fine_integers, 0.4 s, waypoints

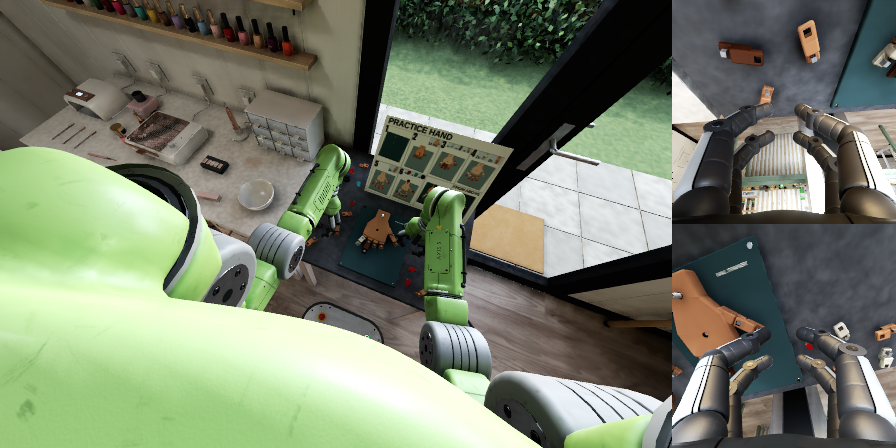R 442 -108 89, 0 0 -100, -30 -96 0, 27, tips 19 -22 146, 18 21 146, -18 22 147, -18 -22 146. L 377 197 88, -45 1 -89, -11 -99 5, 22, tips 19 19 146, 18 -19 146, -18 -19 146, -18 19 146. Base. Camera 90 24 797, 41 17 -90, 38 -93 0
44162,-10824,8886,-31044,4701,29,2705,1851,-2159,14647,1842,2146,14645,-1842,2176,14657,-1842,-2188,14613,37729,19747,8756,30296,-1814,-7286,2213,1855,1875,14616,1842,-1939,14638,-1842,-1856,14618,-1842,1917,14636,0,0,0

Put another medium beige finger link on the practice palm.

44416,-10833,8752,-31043,4700,33,2737,1851,-2191,14643,1842,2155,14639,-1842,2148,14583,-1842,-2200,14608,38008,19728,8637,30308,-1823,-7338,2208,1855,1922,14607,1842,-2004,14648,-1842,-1814,14595,-1842,1803,14569,-2447,100,-34
